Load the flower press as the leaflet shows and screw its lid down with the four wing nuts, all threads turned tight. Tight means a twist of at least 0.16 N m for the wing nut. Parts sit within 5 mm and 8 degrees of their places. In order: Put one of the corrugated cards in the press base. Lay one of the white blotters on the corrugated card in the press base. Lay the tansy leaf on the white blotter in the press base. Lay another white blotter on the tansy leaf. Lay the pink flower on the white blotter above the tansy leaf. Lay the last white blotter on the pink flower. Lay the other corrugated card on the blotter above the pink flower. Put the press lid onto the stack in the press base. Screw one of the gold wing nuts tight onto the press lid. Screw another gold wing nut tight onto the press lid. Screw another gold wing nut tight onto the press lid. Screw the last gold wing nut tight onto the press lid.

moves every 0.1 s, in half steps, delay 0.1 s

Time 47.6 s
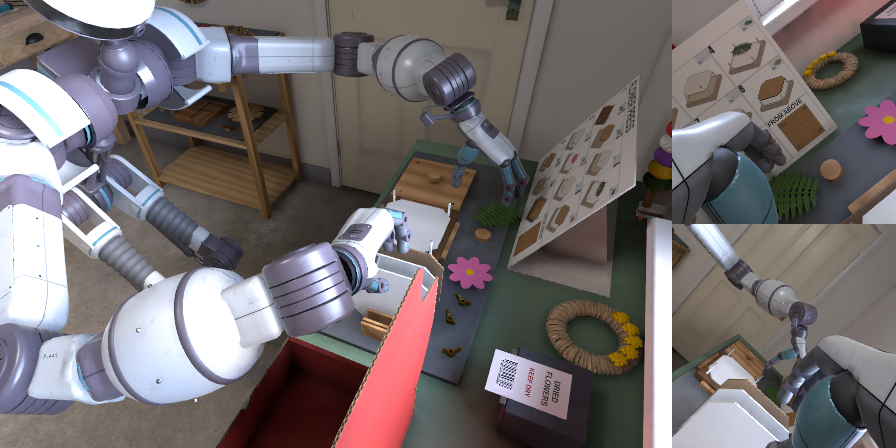C542 R509628374536589530533458585046t521525653i530591655m506592654e382632334 L570657453499600502418498558098t521501654i530384655m506382655e502624569

L525502499503534503500t500497500m500501500
L527502498503534503500t500501500i500500499m500501500
L527504498501534504500t500501500i500499500e508492476
L525516497501530504500t500494501i500503501m500503500
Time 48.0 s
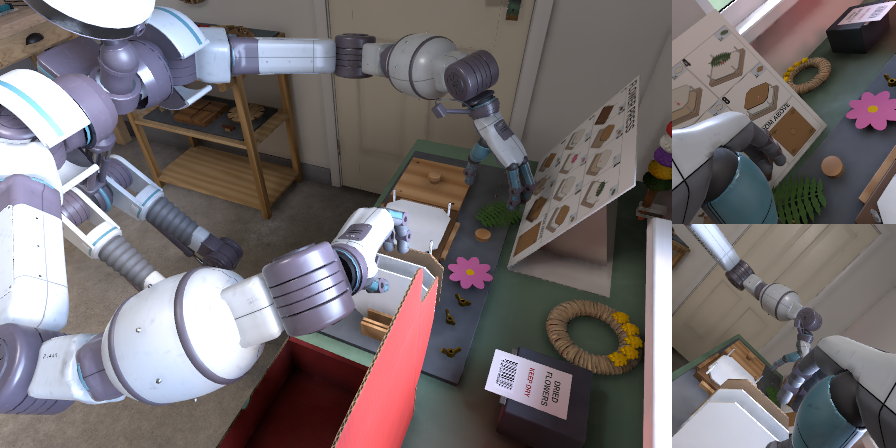C542 R509628374536589530533459585046t521525653i530591655m506592654e382632334 L575657452497600505435494576095t521499654i530384655m506384655e503624566

L520526497503522503500t500500499i500502500m500501500
L514536497503514501500t500498500i500503500m500501500
L512534498t500492500i500506500m500503500
L506530498500502500500t500501500i500499500m500499500
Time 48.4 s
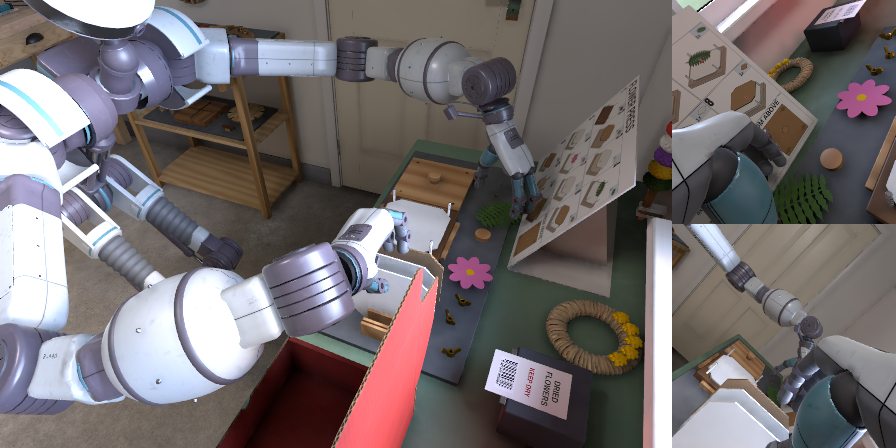C542 R509628374536589530533458585046t521525653i530591655m506592654e382632335 L579663452496600507447492584091t521497653i530387655m506386655e504624561

L503522497m500499500
hold
L500504500
hold
